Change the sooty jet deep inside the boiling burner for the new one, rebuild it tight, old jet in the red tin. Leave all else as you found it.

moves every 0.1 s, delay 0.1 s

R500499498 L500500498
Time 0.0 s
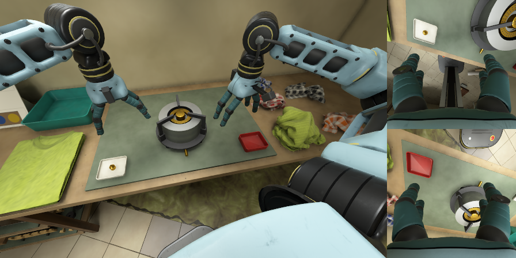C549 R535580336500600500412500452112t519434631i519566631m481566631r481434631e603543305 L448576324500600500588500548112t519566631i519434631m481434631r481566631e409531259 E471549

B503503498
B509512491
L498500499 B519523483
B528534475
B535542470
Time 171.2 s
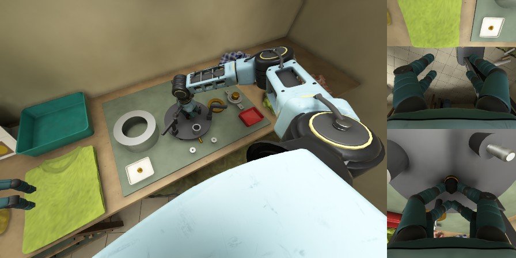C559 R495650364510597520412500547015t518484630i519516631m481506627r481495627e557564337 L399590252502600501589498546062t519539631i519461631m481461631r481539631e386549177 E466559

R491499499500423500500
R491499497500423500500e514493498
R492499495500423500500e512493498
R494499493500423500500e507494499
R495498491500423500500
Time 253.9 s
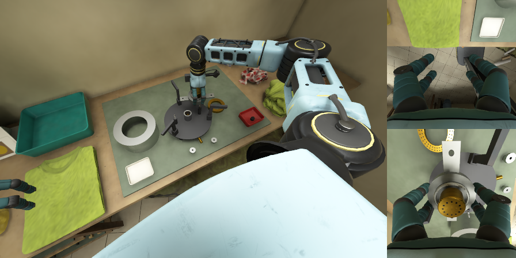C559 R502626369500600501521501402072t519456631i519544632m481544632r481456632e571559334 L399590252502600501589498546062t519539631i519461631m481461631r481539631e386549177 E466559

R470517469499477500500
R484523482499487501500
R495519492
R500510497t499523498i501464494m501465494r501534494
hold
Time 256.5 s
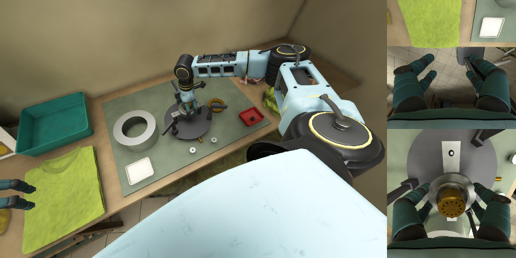C559 R493636360500600500546500411072t519456631i519544631m481544632r481456632e563562335 L399590252502600501589498546062t519539631i519461631m481461631r481539631e386549177 E466559

R501504499
R501504499
R500504499
R500504499
R500504499
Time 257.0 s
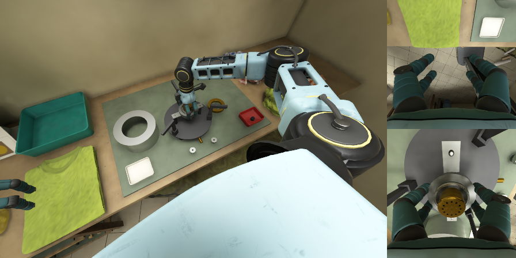C559 R493639360500600500546500411072t519456631i519544631m481544632r481456632e563563335 L399590252502600501589498546062t519539631i519461631m481461631r481539631e386549177 E466559

R501504499t500524497i501463493m501464493r501535493
R501504499i501463493m501464493r501535493
R501505499t500512500i501481499m501481499r501518499
Rt499500500i500499500m500499500r500499500
Rt500498500i500502500m500502500r500498500
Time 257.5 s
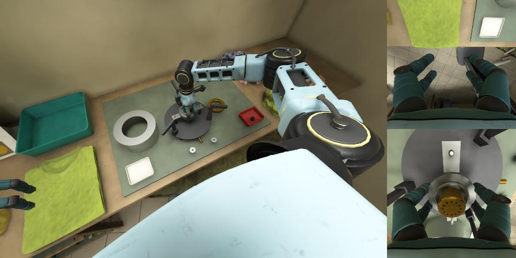C559 R493641360500600500546500411073t519456631i519545631m481545632r481456632e562565335 L399590252502600501589498546062t519539631i519461631m481461631r481539631e386549177 E466559

Rt500496500i500504500m500504500r500496500
Rt500491500i500509500m500509500r500492500
Rt500490500i500509500m500509500r500491500
Rt500495500i500505500m500505500r500494500
hold
Rm500500499r500500499
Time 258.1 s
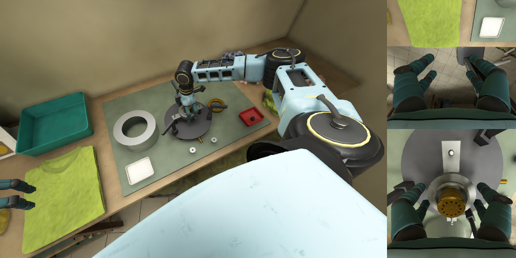C559 R493641360500600500546500411093t519445631i519554632m481554631r481446631e562565335 L399590252502600501589498546062t519539631i519461631m481461631r481539631e386549177 E466559

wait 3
R501483499
R502467497t500506500i500496499m500493500r500507500
R507452488499500501500t500512500i500489499m500487500r500513500
R514450475497500503500t500512500m500487500r500513500
R523467458495500505500t500512500i500488500m500488500r500513500
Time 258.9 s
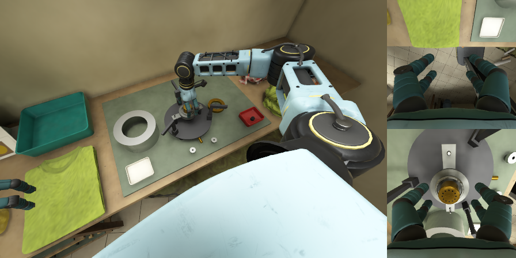C559 R494631358499600500546501411078t519454631i519548631m481546631r481454631e565562335 L399590252502600501589498546062t519539631i519461631m481461631r481539631e386549177 E466559

R528490444493500507500t500512500i500487500m500488500r500513500e546492482
R523510433492501508500t500512500i500487500m500488500r500512500e541498481
R513519428491501508500t500511500i500488500m500489500r500510500e530502484
R499524428491500508500t500505500i500495500m500495500r500505500e514507491
R488528431491500508500t500504500i500495500m500496500r500504500
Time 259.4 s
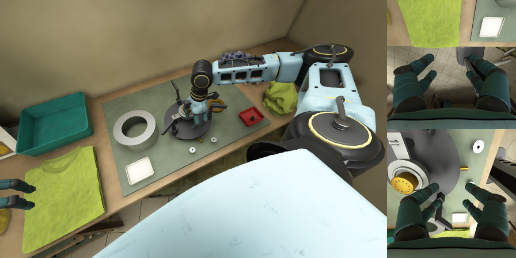C559 R501629334489599492546498411043t519471631i519531631m481530631r481471631e581559329 L399590252502600501589498546062t519539631i519461631m481461631r481539631e386549177 E466559

R483540441492500507500m500496500r500503500
R484550453493500506500t500509498i500487497m500487497r500513497
R490551470t500503499i500495499m500495499r500505499
R496544484t500498500i500500501m500502500r500498500
R499528493
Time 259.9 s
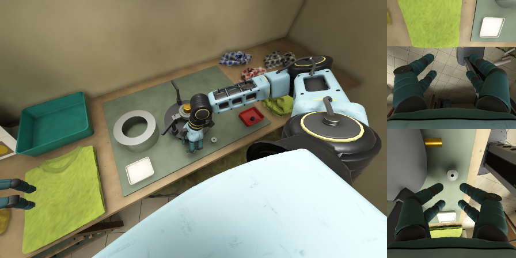C559 R496647314481597483546493412029t519478630i519523630m481521630r481479630e578566329 L399590253502600501589498546062t519539631i519461631m481461631r481539631e386549177 E466559

R501514497i500503501m500504501
Rr500498501
hold
hold
R501505499500496500500
R501509499500493501500
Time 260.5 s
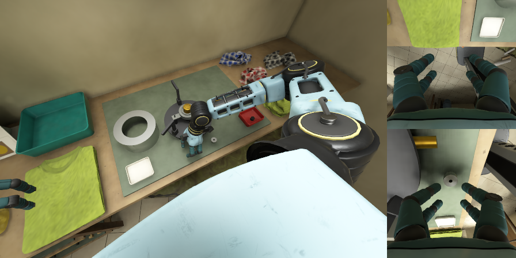C559 R496652313480596482546493412036t519474631i519526631m481526631r481474631e577569329 L399590252502600501589498546062t519539631i519461631m481461631r481539631e386549177 E466559

R501513499500493501500
R501513499
R501511499500498500500
hold
R500503500
